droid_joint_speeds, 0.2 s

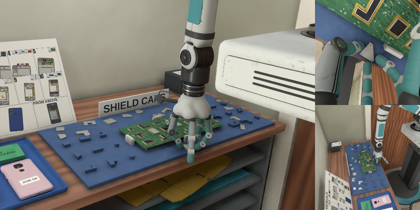R joints 10 52 124 -1 4 111, 425 -64 27, 0 0 -100, -49 -87 0, 32, tips 0 -24 147, 111 -36 131, 14 19 147, -14 20 147, -112 -37 129. Torso joints 888. Base. Camera -129 623 474, 66 -66 -36, -69 -72 5

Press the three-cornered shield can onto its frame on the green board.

[0.01, 0.00, 0.00, 0.00, 0.00, -0.01, 0.86, 0.000, 0.013, 0.000, 0.000, 0.000, 0.000, -0.007, -0.011, 0.000, 0.005, -0.007, 0.000, 0.000, 0.000, 0.000, 0.000, 0.000, 0.000, 0.00]
